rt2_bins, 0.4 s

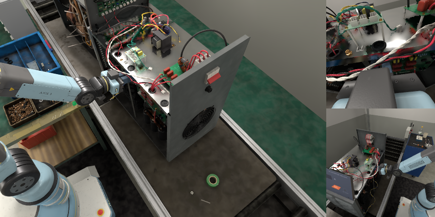R 721 102 442, 95 13 -30, 14 -99 -1, 12. Camera 514 -516 1184, 27 46 -84, 86 -51 -1

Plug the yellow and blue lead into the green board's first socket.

0 129 129 128 127 128 128 255
